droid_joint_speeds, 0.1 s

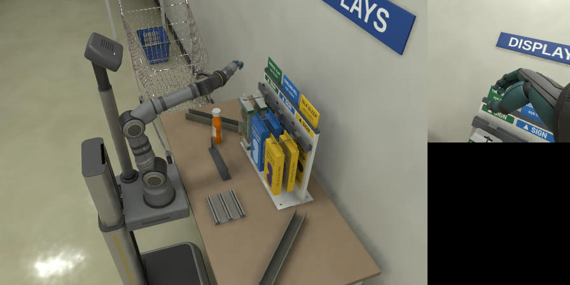R joints 11 -18 19 99 69 25 -36, 480 198 515, 52 62 -59, 73 2 68, 26, tips 13 20 104, 20 59 105, 5 58 105. Torso joints 577. Base. Camera 45 -1083 1344, 18 71 -68, 96 -27 -3

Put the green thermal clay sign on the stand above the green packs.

done
